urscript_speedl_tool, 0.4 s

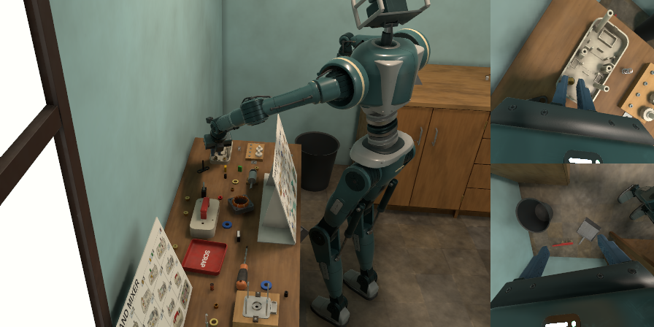R 520 1145 2455, 1 100 -1, 19 -1 -98, 92. L -104 1233 1881, -11 90 41, 96 -1 27, 18. Base. Camera 1275, 1 56 83, 100 -2 0

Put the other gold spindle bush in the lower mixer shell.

speedl(in_tool([0.000, 0.000, 0.000, 0.00, 0.00, 0.00]), a=5) # right
rq_move(41) # right
speedl(in_tool([-0.001, -0.003, -0.001, -0.16, 0.10, 0.33]), a=5) # left
rq_move(213) # left
set_base([0.000, 0.000, 0.000])
